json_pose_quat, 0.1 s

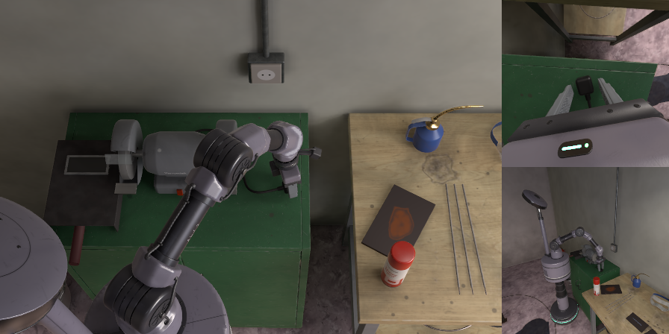R 382 -418 51, 0 -7 -100, -100 -4 0, 58. Camera -443 -192 1763, 47 -7 -88, -22 -98 -4
{"arm": {"position": [0.382, -0.418, 0.051], "rotation": [0.026, 0.722, -0.691, 0.024], "gripper": 0.058}}

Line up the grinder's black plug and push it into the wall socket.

{"arm": {"position": [0.383, -0.418, 0.037], "rotation": [0.027, 0.726, -0.687, 0.027]}}
